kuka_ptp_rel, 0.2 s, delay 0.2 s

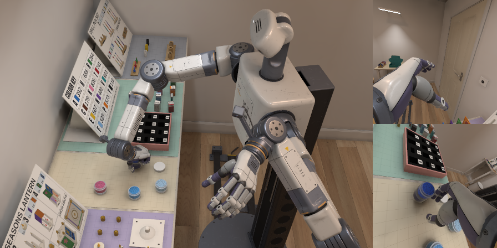R joints 76 13 -109 68 95 -100 -165, 495 -130 857, 0 0 -100, -74 -67 0, 41, tips 15 18 125, 24 75 125, 6 74 126, -10 41 65, -22 39 59. L joints -33 85 88 143 46 -109 104, 374 466 1403, 81 18 -56, -10 -90 -43, 96, tips 15 12 123, 21 -106 124, 4 -106 125, -13 -107 122, -28 -104 102. Torso joints 776. Base. Camera 574 1041 2192, -17 -71 -69, -98 20 3

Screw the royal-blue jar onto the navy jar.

R: PTP_REL {A1 -1.93, A2 1.83, A3 3.42, A4 -4.50, A5 6.92, A6 1.90, A7 12.28}
R: GRIP(26.7)
R: SET_thumb({thumb_x 0.0, thumb_y 3.0, thumb_z 0.0})
R: SET_index({index_x 0.0, index_y -2.0, index_z 0.0})
R: SET_middle({middle_x 0.0, middle_y -1.2, middle_z 0.0})
L: PTP_REL {A1 -0.03, A2 -0.04, A3 -0.03, A4 0.20, A5 -0.02, A6 -0.08, A7 0.13}
SET_torso({t1 1.0})
